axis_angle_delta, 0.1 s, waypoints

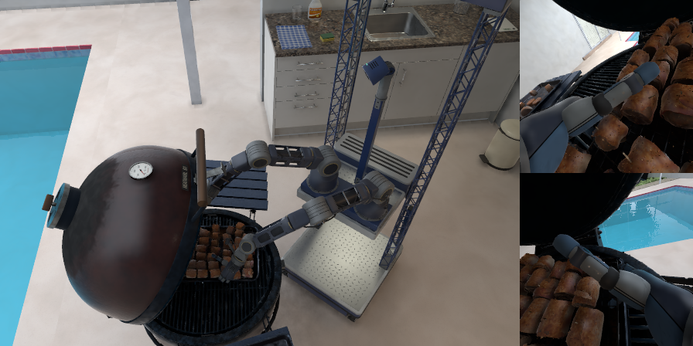R 794 -504 363, 65 53 -55, 39 -85 -35, 81, tips 101 10 46, 22 122 80, 4 93 105, -9 54 104. L 873 -219 340, 4 -36 -93, -98 -20 4, 24, tips 101 -10 46, 18 -54 106, 5 -39 98, -9 -33 91. Camera 1501 473 2016, -53 -42 -74, -62 79 0

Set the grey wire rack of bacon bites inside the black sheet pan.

right position: 0.1 0.1 -0.2; rotation: -0.83 0.54 0.11 4.5; thumb: 0.0 -0.1 0.0; index: 0.0 -0.1 0.1; middle: 0.2 -0.2 0.1; ring: 0.1 -0.3 -0.1
left position: 0.1 0.1 0.1; rotation: 0.45 -0.89 -0.09 5.7; gripper: 2.0; thumb: 0.1 0.0 0.0; index: 0.0 0.3 -0.1; middle: -0.1 0.6 -0.4; ring: 0.1 0.3 -0.4
